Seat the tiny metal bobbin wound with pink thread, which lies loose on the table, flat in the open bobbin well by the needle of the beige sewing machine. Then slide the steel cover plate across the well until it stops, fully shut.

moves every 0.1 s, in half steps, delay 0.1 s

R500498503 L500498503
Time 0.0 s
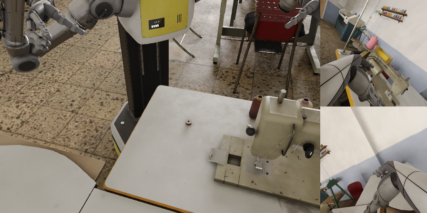C541 R433576407579537451456479413104t509490633i525612635m507613635r489613631e358632478 L607589437438536430425498566104t509510633i525388635m506387635r489387631e638574575

Ri499500500m500498500
Ri497500500m499479498r500489501
R498500501i494500500m498453484r499455493
Ri493500499m500443458r499438468
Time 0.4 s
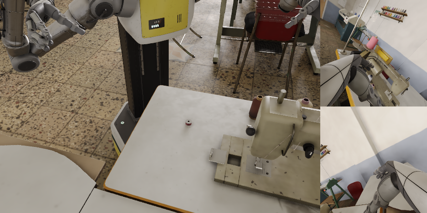C541 R433576408579537451456479413098t509490633i523612635m506597634r489604632e357632478 L607589437438536430425498566104t509510633i525388635m506387635r489387631e638574575

Rm501461455r500449443
Rm502485469r500478451
Rr501496479
Rm500499493r501500494
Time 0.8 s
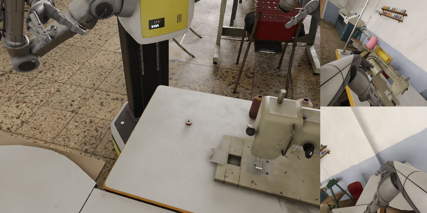C541 R433576407579537451456479413074t509490633i517612634m506547586r488543575e358632478 L607589437438536430425498566104t509510633i525388635m506387635r489387631e638574575

Rr501500497
Rm500500497
R503500500t501504501i500492502
R511504492501496502500t501507501i499489502
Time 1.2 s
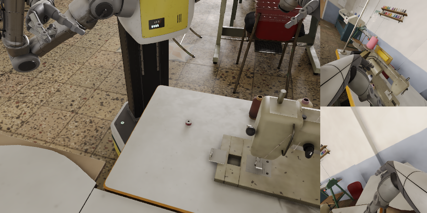C541 R433576407579537451456479413073t509490633i517612634m506547581r489543571e358632478 L607589437438536430425498566104t509510633i525388635m506387635r489387631e638574575

R523510480502492503500t502510501i500488501
R540518463502486506500t502510500i500489500
R556524451503480508500t502509500i500490500
R570534440506476511500t502509500i500490500
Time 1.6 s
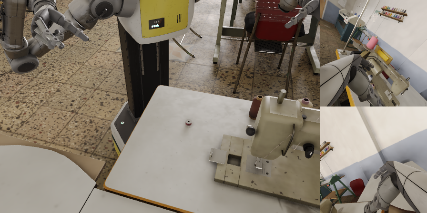C541 R440579402581540458463479409052t511503634i516596636m507547580r489543571e358631474 L607589438438536430425498566104t509510633i525388635m506387635r489387631e638574575

R579540436508472511500t502509500i500490500
R587546435507472512500t502510500i500490500
R589550441507472512500t502509500i500489500
R589556451507472512500t502509500i500493500
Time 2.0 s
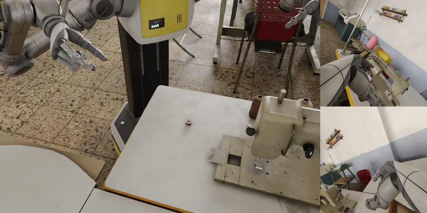C541 R457588390584549477483482403034t513514634i516583636m507547580r489543571e359625460 L607589437438536430425498566104t509510633i525388635m506387635r489387631e638574575

R589562459507470512500t501508500i500494500
R588570471506470511500t501508500i500496500e537500435
R588576484507472510500t500501500i500493499e543514440
R584580499508472511500t501515497i502481495m500500497r500501498e543518448
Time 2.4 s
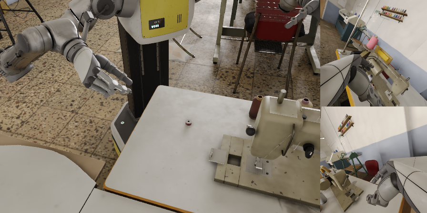C541 R476602383582557497506487401020t514524634i517575636m507547580r489543571e365621446 L607589437438536430425498566104t509510633i525388635m506387635r489387631e638574575

R581582512507470512500t500501500i499500500m499500500r500501500e545524456
R574584525507470512500t500503499i500501500m500500501e545532466
R569588536507470512500t500496501i499509502r500500501
R564586545507472512500
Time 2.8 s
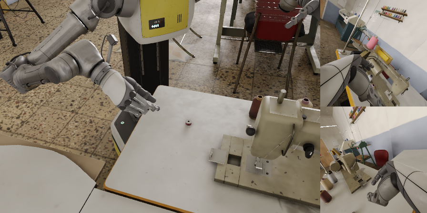C541 R492620387575564517527493404013t515529633i517569635m507547580r489544571e374626437 L607589437438536430425498566104t509510633i525388635m506387635r489387631e638574576

R558582551506472511500i499504501
R545572551506478508500
R536558545505484506500
R524542535
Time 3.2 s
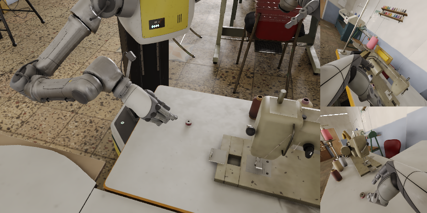C541 R502637397567567532543500410017t515527634i516573636m507547580r489544571e381633434 L607589437438536430425498566104t509510633i525388635m506387635r489387631e638574576

R515526524501496502500
R506512511
hold
hold
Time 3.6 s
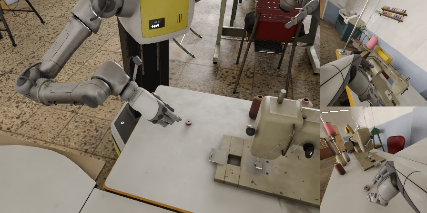C541 R505642401565568534546501411017t515527634i516573636m507547580r489544571e383636435 L607589437438536430425498566104t509510633i525388635m506387635r489387631e638574576

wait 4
R498496504
hold
R498498501
hold
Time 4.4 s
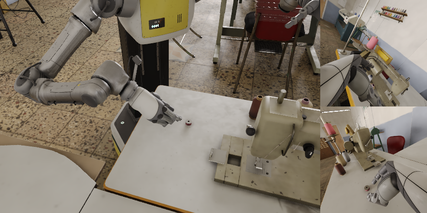C541 R505642402565568534546501411017t515527634i516573636m507547580r489544571e383636435 L607589437438536430425498566104t509510633i525388635m506387635r489387631e638574576

R501500502
R507502502
R513506500
R522510499
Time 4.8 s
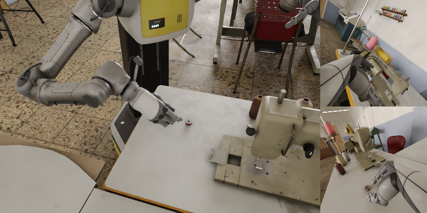C541 R506642402565568534546501411017t515527634i516573636m507547580r489544571e384636435 L607589437438536430425498566104t509510633i525388635m506387635r489387631e638574576

R527512500
R531516502
R530520500e532526493
R526520501
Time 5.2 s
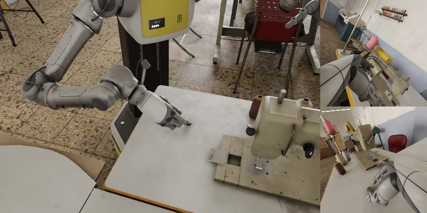C541 R512645401565568535546501411017t515527634i516573636m507547580r489544571e389639433 L607589437438536430425498566104t509510633i525388635m506387635r489387631e638574576

R518520501
R510518503
R502514503
R500508503
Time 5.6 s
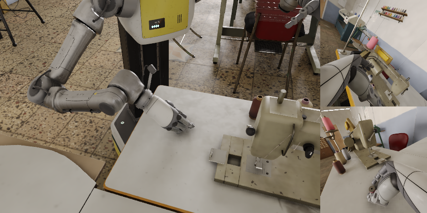C541 R516650402565568534546501411017t515527634i516573636m507547580r489544571e393643433 L607589437438536430425498566104t509510633i525388635m506387635r489387631e638574576

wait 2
R500502500t500502501i500497500
R498500501t501504501i500494500
Rt501505500i500494500
Rt501507500i500494500
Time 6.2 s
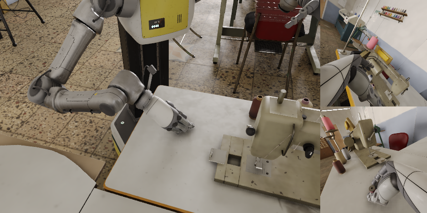C541 R516650402565568535546501411014t515528635i516571636m507547580r489544571e393643433 L607589438438536430425498566104t509510633i525388635m506387635r489387631e638574575

Rt501507500i501494500
Rt501506500i501493500
Rt501505498i501495498m500500499
Rm500500497r500500498
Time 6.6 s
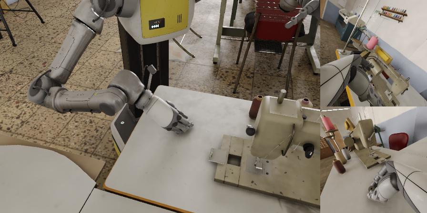C541 R516650402565568535546501411008t515532635i517566637m507547580r489544571e393643433 L607589438438536430425498566104t509510633i525388635m506387635r489387631e638574576

Rr500500497
Rm500500497r500500497
Rm500500497r500500498
hold
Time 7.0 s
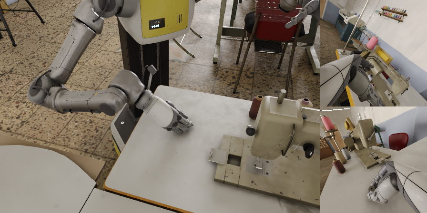C541 R516650402565568534546501411008t516532634i517565635m507547577r489544568e393643433 L607589438438536430425498566104t509510633i525388635m506387635r489387631e638574576

hold
R500488500
R499474498
R502454493
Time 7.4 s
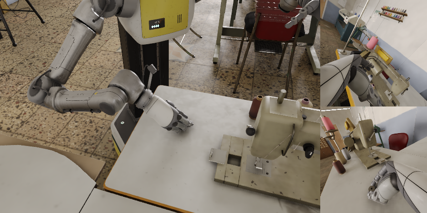C541 R516649401565568534546501411008t516532634i517565635m507547575r489544567e393643433 L607589437438536430425498566104t509510633i525388635m506387635r489387631e638574576

R511444484
R526452461498498501500
R539468438e556486451
R547484425e565494454
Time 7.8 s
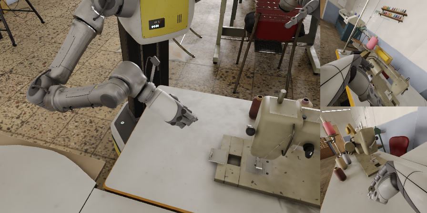C541 R519639396564569534546501411008t516532634i517565635m507547575r489544567e396639426 L607589438438536430425498566104t509510633i525388635m506387635r489387631e638574576

R550494420e568494457
R550498420498500501500e569490459
R550498420e571488462
R549498421498502501500e571488465
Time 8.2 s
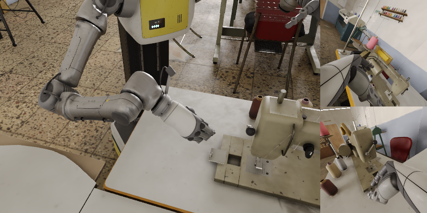C541 R530638380563569535548502412008t516532634i517565635m507547575r489544567e410637417 L607589437438536430425498566104t509510633i525388635m506387635r489387631e638574576

R548500424e570488467
R542506436
R537512450
R527518470 L497498502
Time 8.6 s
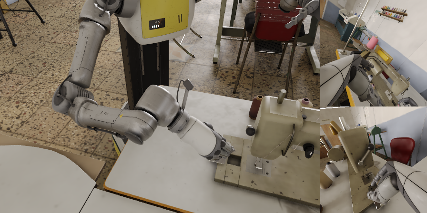C541 R540639365563569535547502412008t516532634i517565635m507547575r489544567e424634410 L607589437438536430425498566104t509510633i525388635m506387635r489387631e638574576

R516518485
R506512495
R500504500500500500500
hold
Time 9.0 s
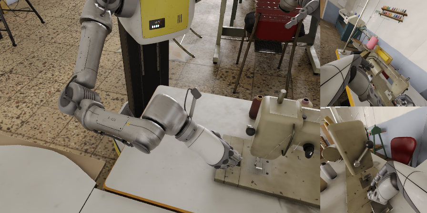C541 R544642362563570535547502412008t516532634i517565635m507547575r489544567e429634409 L607589437438536430425498566104t509510633i525388635m506387635r489387631e638574576

hold
R497504500
R499510498
R499514498
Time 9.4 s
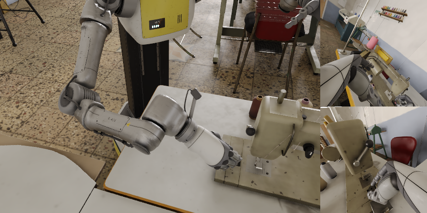C541 R544643362563570535547502412008t516532634i517565635m507547575r489544567e429634409 L607589437438536430425498566104t509510633i525388635m506387635r489387631e638574576

R500514500
R500512500
R500510500
hold
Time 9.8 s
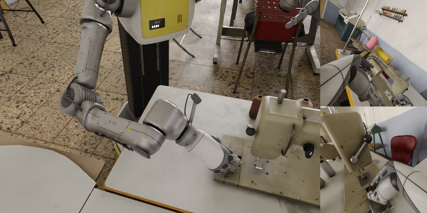C541 R544646361563570535547502412008t516532634i517565635m507547575r489544567e429636410 L607589437438536430425498566104t509510633i525388635m506387635r489387631e638574576

hold
hold
Rt501502500i500498500
Rt500499500i500499500
Ri500500499
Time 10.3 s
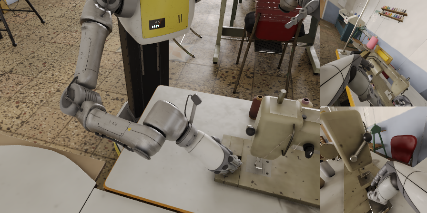C541 R544647361563570535547502412008t516533634i517566636m507547575r489544567e430636410 L607589437438536430425498566104t509510633i525388635m506387635r489387631e638574576

Ri500500499
Rt500498500i500501500
Ri500501500
Rt499493500i500505500
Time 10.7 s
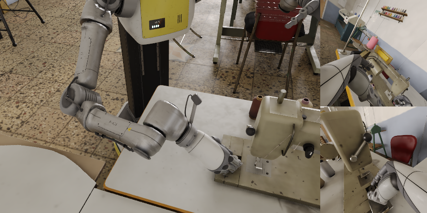C541 R544647361563570535547502412009t516532634i517567635m507547575r489544567e430636410 L607589437438536430425498566104t509510633i525388635m506387635r489387631e638574576

Rt499492500i500508500m500500502r500500502
Rt498491500i499506500r500500503
R497500502t498491501i499502500m500500502
Rm500500502r500500502
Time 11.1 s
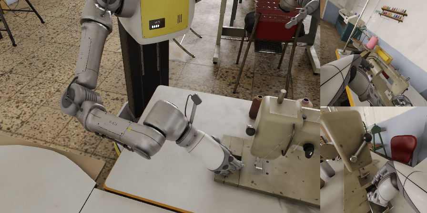C541 R544646361563569535547502412014t515530633i517574635m507547577r489544569e430636410 L607589437438536430425498566104t509510633i525388635m506387635r489387631e638574576

Rt499495501m500500503
Rt499500501i500497500m500500502
Rm500500499r500500498
Rt500498501i500501500m500500501r500500501
R498494501t500496501i500502500r500500501 L498498501
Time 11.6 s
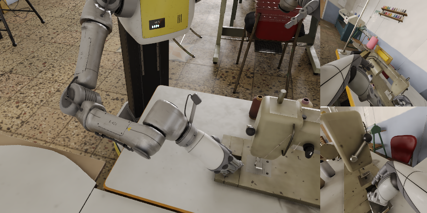C541 R544646362563569535547502412013t515530634i516572635m507547579r489544570e429636410 L607589437438536430425498566104t509510633i525388635m506387635r489387631e638574576

R498482501
R489468506t499496501
R474460515t500499500
R454466525t500501500e460496507
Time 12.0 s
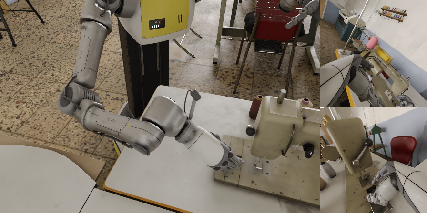C541 R543642362563570535547502412018t515526635i517574635m507547580r489544572e429634410 L607589437438536430425498566104t509510633i525388635m506387635r489387631e638574576

R435482533500500500500e444506519
R426492538
R423498540
R432504536
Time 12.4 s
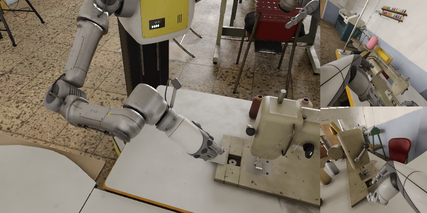C541 R530639369563570534546501411017t515528635i517574635m507547580r489544572e417635413 L607589437438536430425498566104t509510633i525388635m506387635r489387631e638574576

R444516529
R464526519
R484528509
R498520501
